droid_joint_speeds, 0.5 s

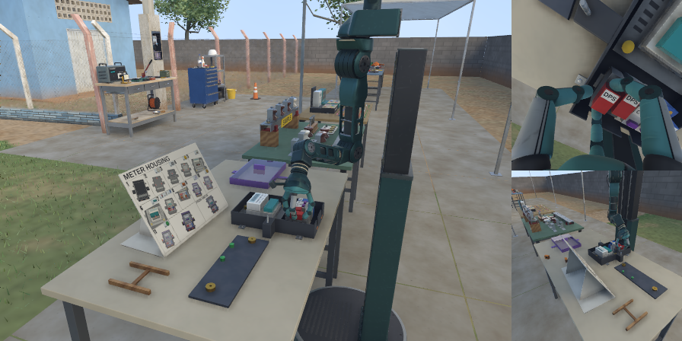R joints -57 -11 119 25 -70 147, 205 288 68, 0 11 -99, 0 -99 -11, 36, tips 0 -16 146, 27 16 151, -28 16 152. Torso joints 795. Base. Camera -50 1389 646, 33 -88 -34, -94 -35 0

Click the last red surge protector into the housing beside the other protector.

[0.00, 0.00, -0.05, 0.01, 0.05, -0.02, 0.91, 0.000, 0.028, -0.016, -0.035, -0.021, -0.035, 0.036, -0.021, -0.038, 0.000, 0.000, 0.000, 0.000]
